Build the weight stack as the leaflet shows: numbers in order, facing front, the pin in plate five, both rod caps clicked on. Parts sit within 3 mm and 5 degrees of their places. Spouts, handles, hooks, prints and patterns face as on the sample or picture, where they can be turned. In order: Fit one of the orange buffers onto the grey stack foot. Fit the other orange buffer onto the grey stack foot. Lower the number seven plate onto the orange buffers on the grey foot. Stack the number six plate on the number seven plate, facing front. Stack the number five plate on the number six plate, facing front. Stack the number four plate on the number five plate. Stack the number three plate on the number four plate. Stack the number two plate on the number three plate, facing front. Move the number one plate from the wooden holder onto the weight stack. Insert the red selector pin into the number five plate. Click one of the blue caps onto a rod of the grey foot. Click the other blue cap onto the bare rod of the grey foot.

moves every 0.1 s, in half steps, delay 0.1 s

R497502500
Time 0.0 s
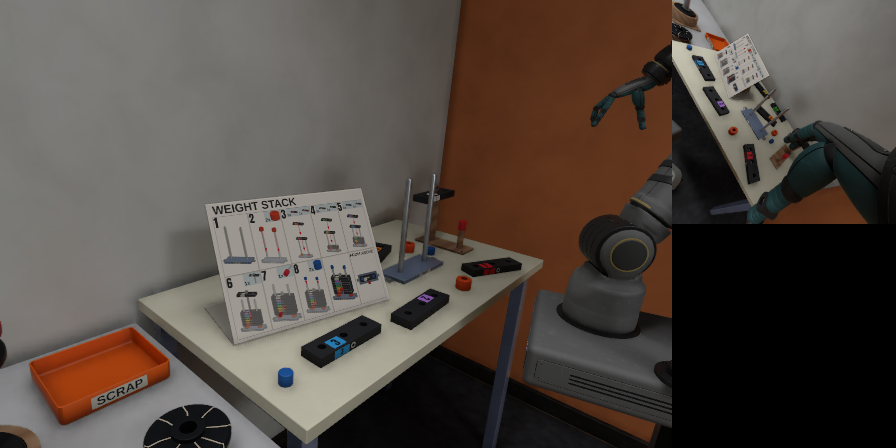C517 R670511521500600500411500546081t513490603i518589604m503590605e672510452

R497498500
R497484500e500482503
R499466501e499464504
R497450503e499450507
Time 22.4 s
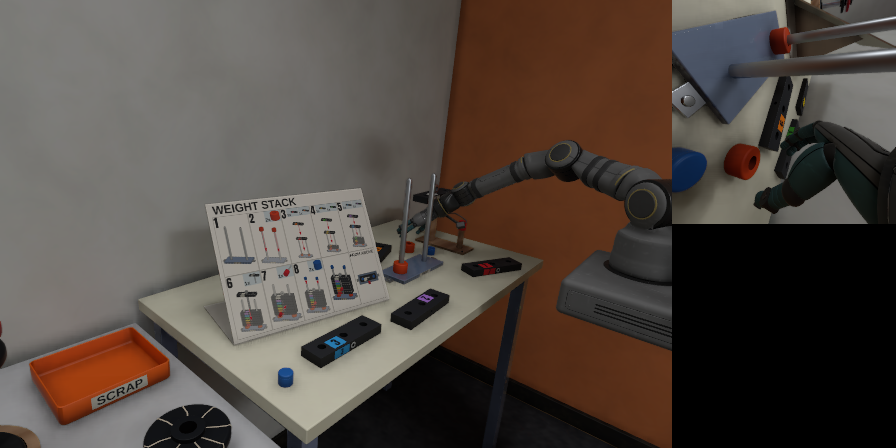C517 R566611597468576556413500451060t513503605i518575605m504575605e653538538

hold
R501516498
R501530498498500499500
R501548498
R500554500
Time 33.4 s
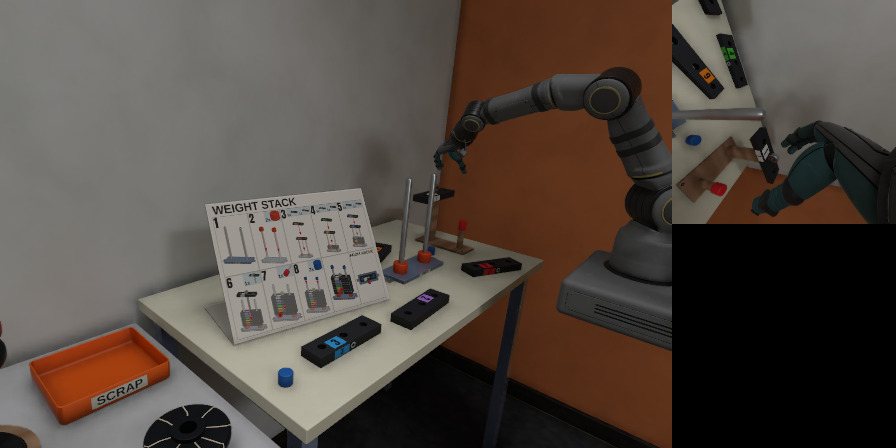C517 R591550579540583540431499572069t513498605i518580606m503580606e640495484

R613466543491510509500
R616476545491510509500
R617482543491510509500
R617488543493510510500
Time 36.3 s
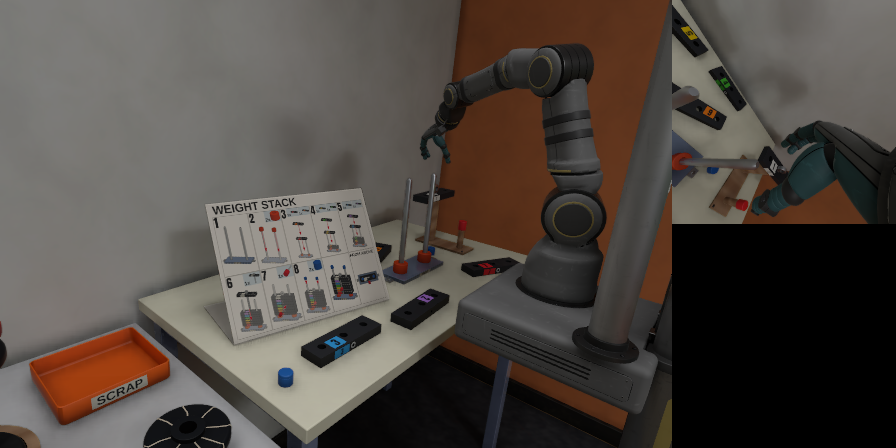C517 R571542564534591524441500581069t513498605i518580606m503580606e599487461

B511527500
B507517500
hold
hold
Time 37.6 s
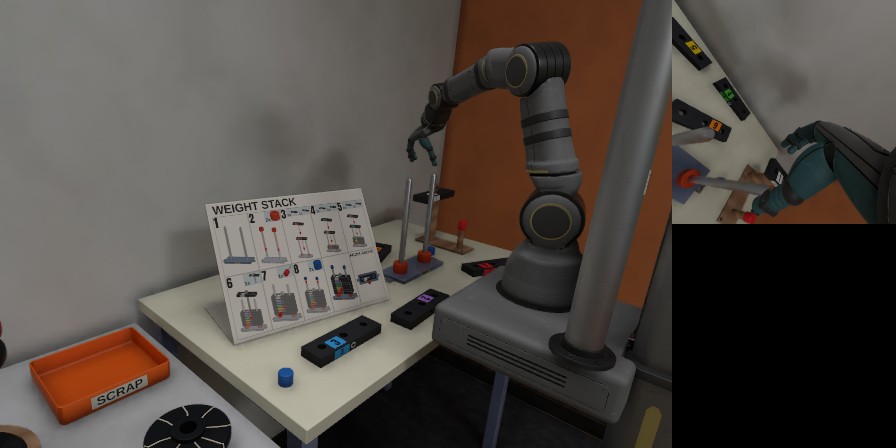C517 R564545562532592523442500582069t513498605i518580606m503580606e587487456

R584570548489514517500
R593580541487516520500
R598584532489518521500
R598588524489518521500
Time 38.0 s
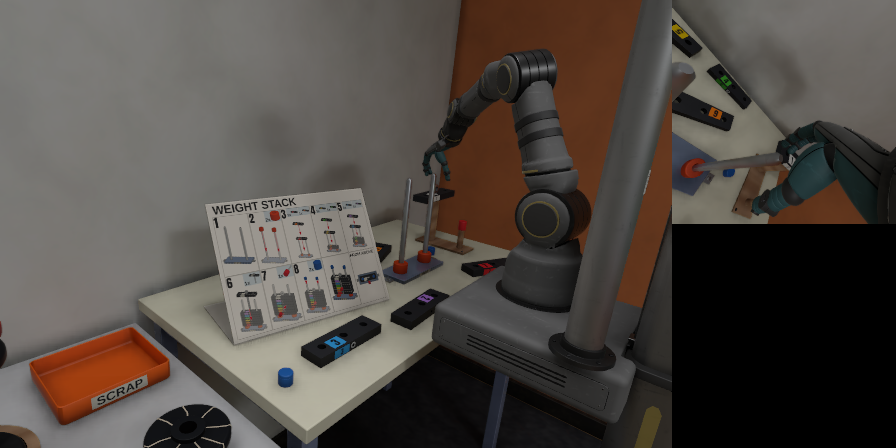C517 R578557569523596513450500587069t513498605i518580606m503580606e586490465

R598590515489516521500
R597590507491516522500
R596592502492516520500
R594592497494514517500
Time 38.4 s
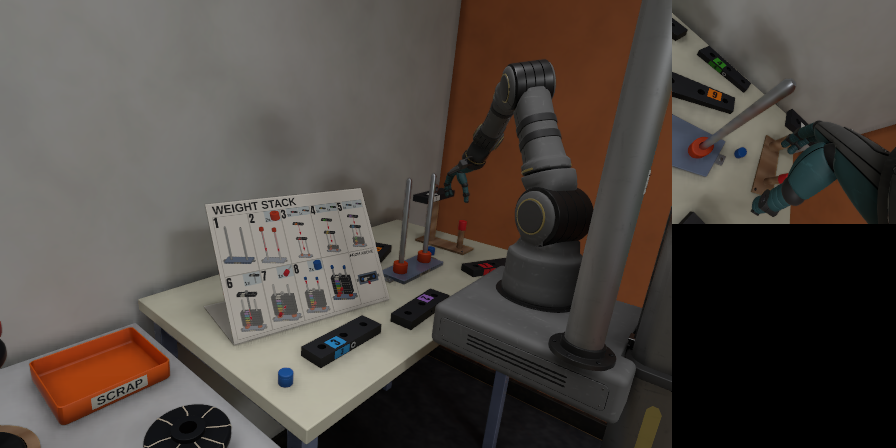C517 R596573571511599505459500591069t513498605i518580606m503580606e592493475

R592596491495510513500
R588598487496508512500
R583600482498506508500
R580602480497504505500
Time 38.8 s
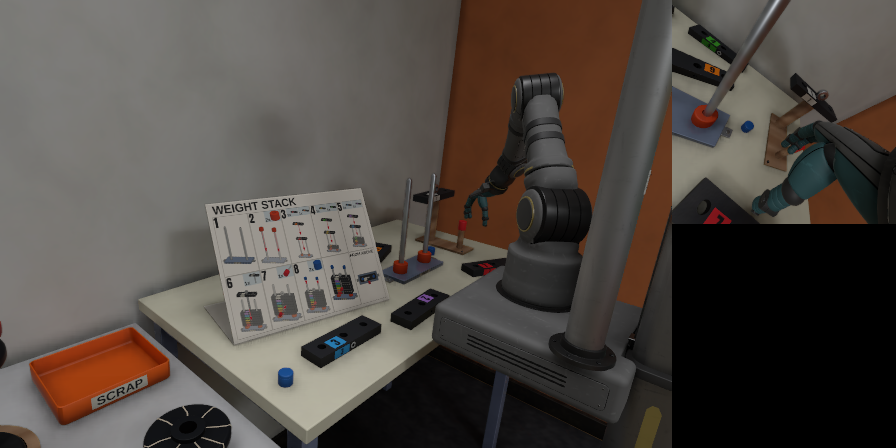C517 R612590569503600501466500594069t513498605i518580606m503580606e601499483

R571602480498502504500e551544537
R561598482499502502500e545546535
R540580487
R522558493500502500500
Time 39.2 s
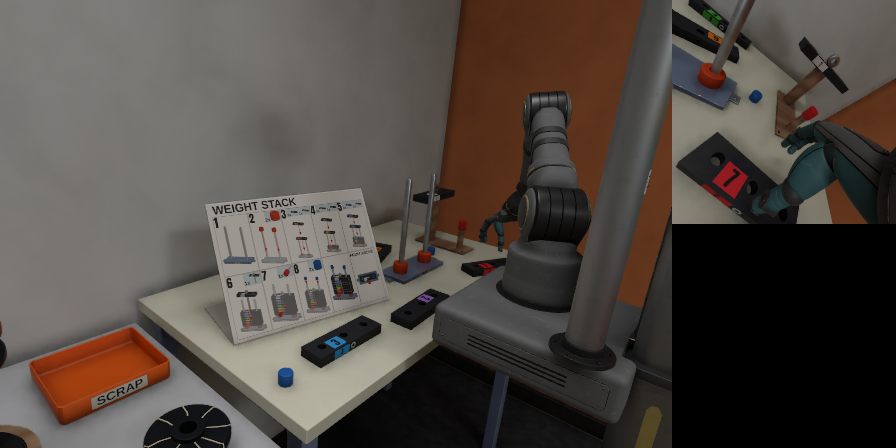C517 R625608566500600500467500594069t513498605i518580606m503580606e611507491

R508532497
hold
hold
hold
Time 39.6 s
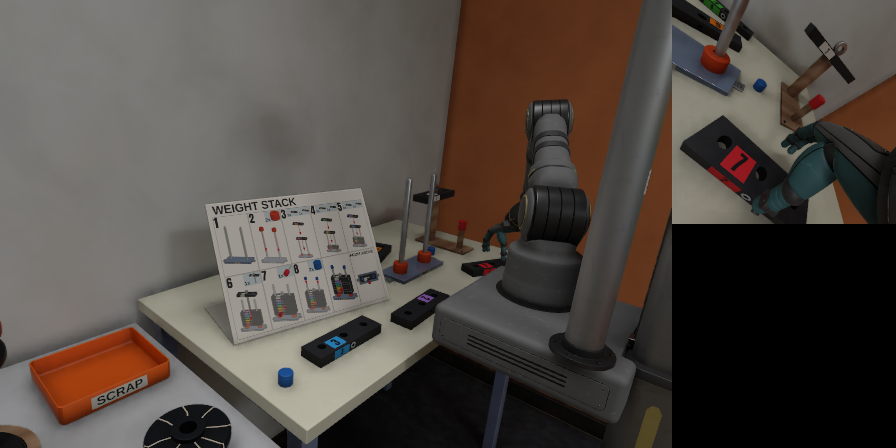C517 R627614565500600500468500595069t513498605i518580606m503580606e614511493

R500516500
R501528498
R501542498
R498546499
R498544499
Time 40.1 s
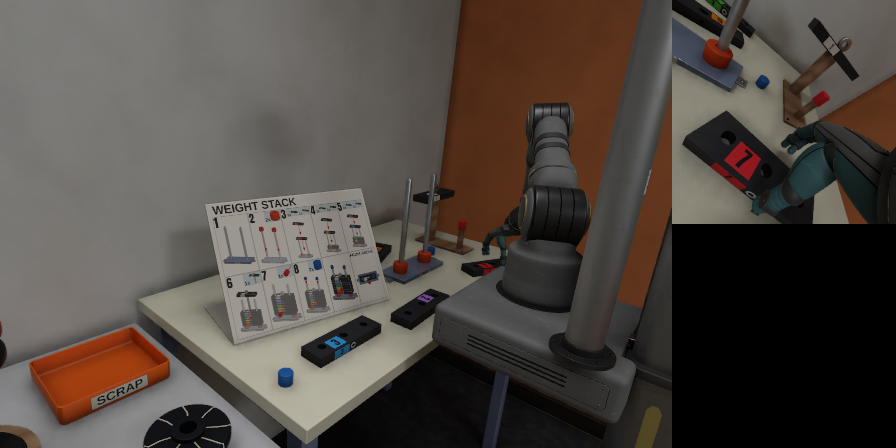C517 R627617565500600500468500595069t513498605i518580606m503580606e615513494

R498536499
R500522500
hold
hold
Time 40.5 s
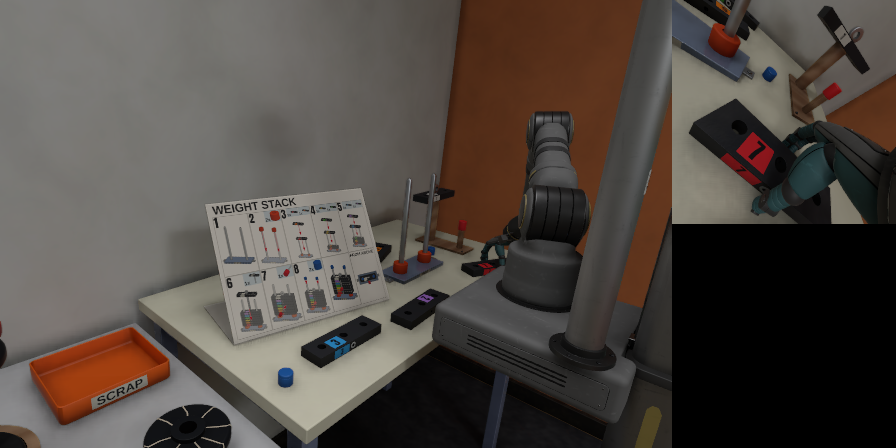C517 R627624565500600500468500595069t513498605i518580606m503580606e617517496

hold
Rt500504500i500496500m500496500
hold
Ri500496500m500496500
Rt500503500i500496500m500495500
Rt500503500i500496500m500495500
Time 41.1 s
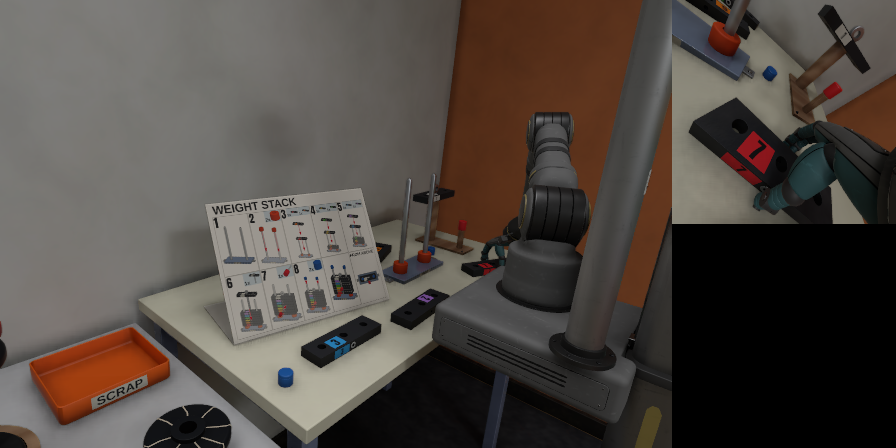C517 R627624565500600500468500595062t513502605i518576606m503576606e617517496

Rt500503500i500496500m500495500
Rt500503500i500496500m500495500
Rt500503500i500496500m500500499
Rt500503500i500496500
Rt500506500m500497499
Rt501522498i500486499m501490499
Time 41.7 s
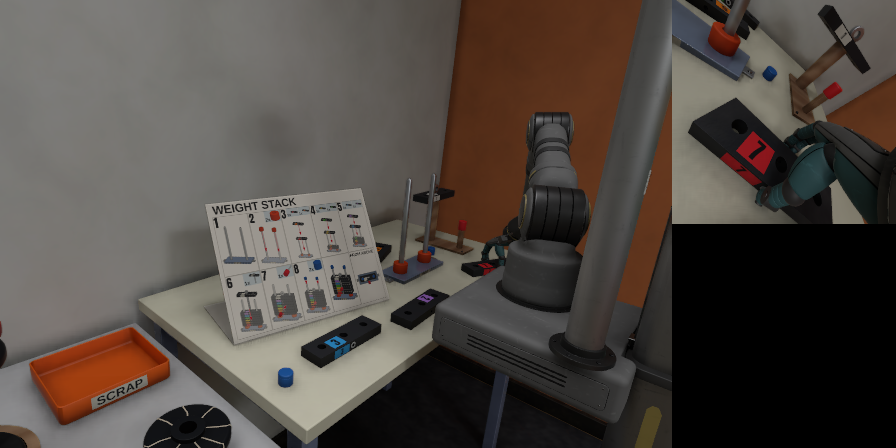C517 R627624565500600500468500595053t513506605i517571606m503573605e617517496

Rt503536492i500476496m501485498
R498500499t503539489i499474494m501484497
R498496499t503540488i499473493m500482496
R498490499
R500480500500500500500
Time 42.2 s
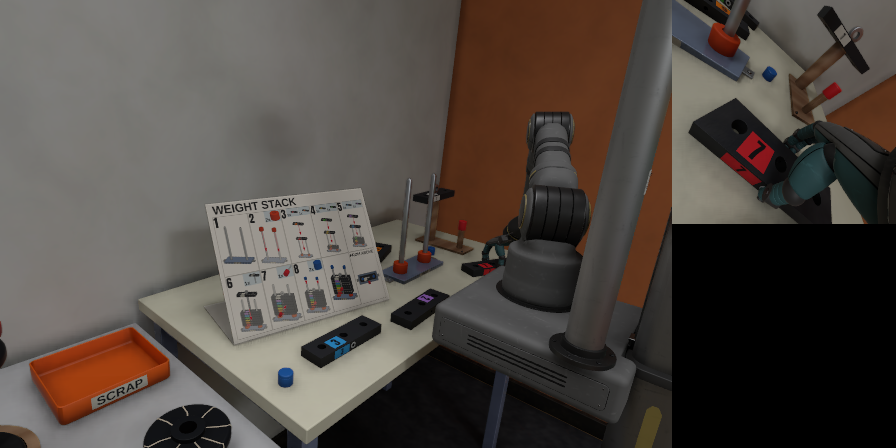C517 R627624565500600500468500595048t513509605i517568605m504571605e617517496

R500470500
R499460502
R498464499
R498464499
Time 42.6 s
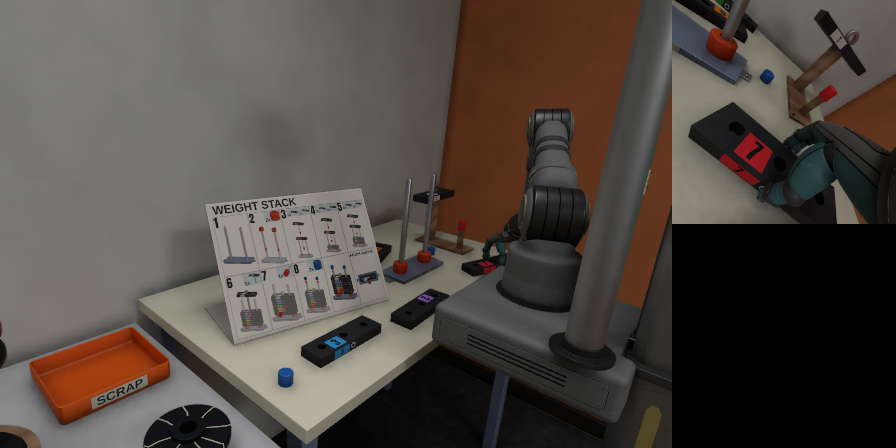C517 R627621565500600500468500595048t513509605i517568605m503571605e616515495

hold
hold
hold
R498494499
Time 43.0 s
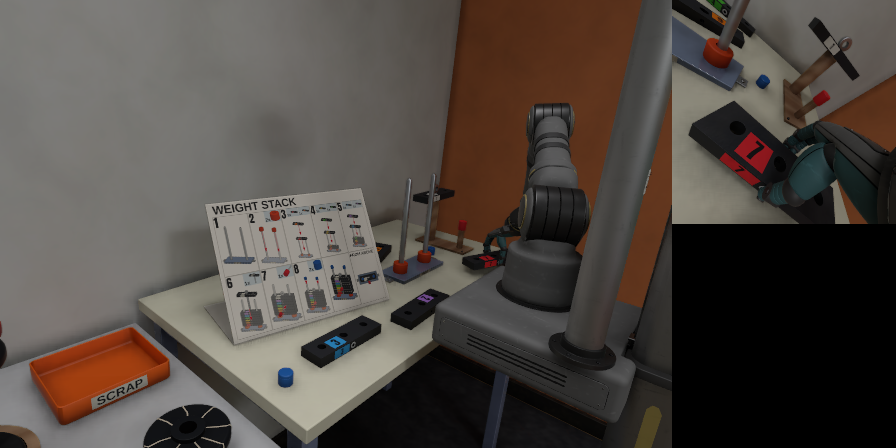C517 R627617565500600500468500595048t513509605i517568605m503571605e615512494

hold
hold
R497494496
hold
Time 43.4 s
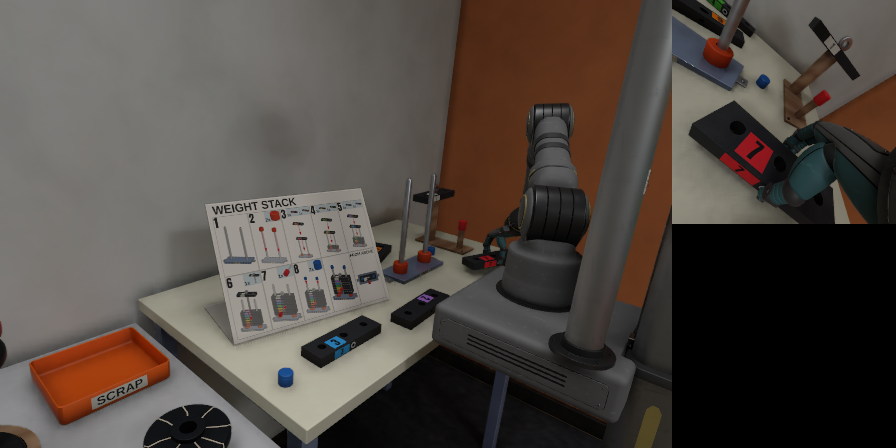C517 R627617565500600500468500595048t513509605i517568605m503571605e615512494

hold
hold
R496482498500498500500
R492470498
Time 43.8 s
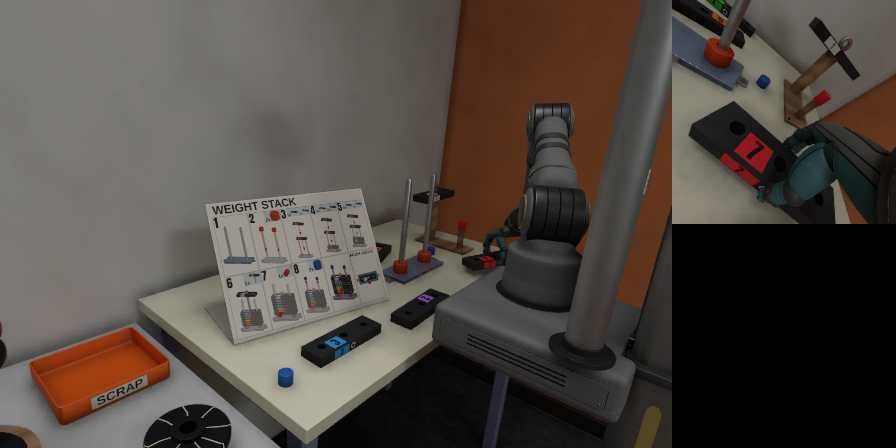C517 R627617565500600500468500595048t513509605i517568605m503571605e615512494

R484452496499496502500
R474436493499494502500
R463416492499490502500
R454402492501488503500
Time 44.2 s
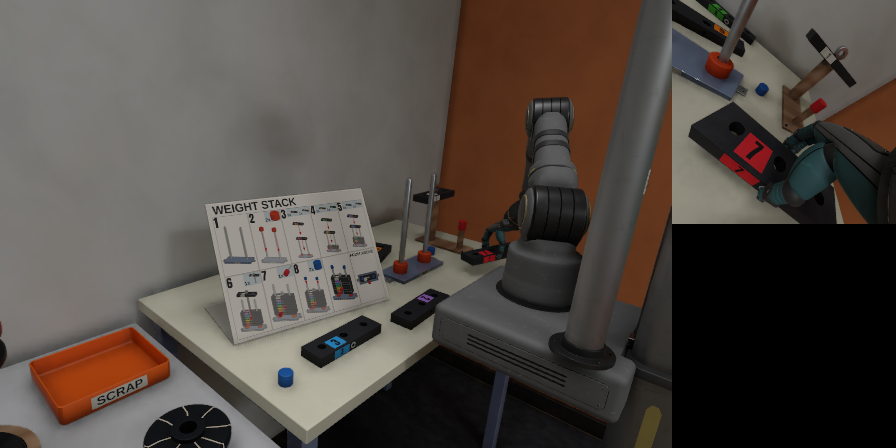C517 R624611564499600500466500594048t513509605i517568605m503571605e613508492

R447392493498486504500
R444386491498484504500
R441384492498484504500
R439384491498484504500
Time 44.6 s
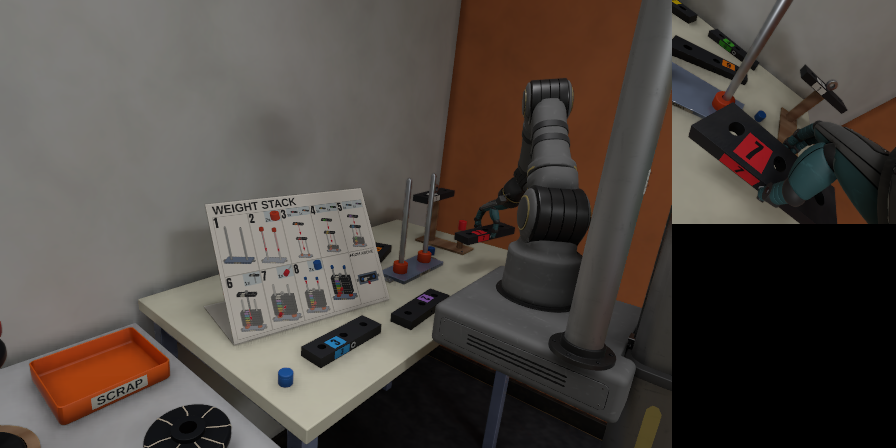C517 R615594563498600499458500591048t513509605i517568605m503571605e607499484

R439386491498484504500
R439386491498484504500
R438388490498484504500
R435388491496484503500
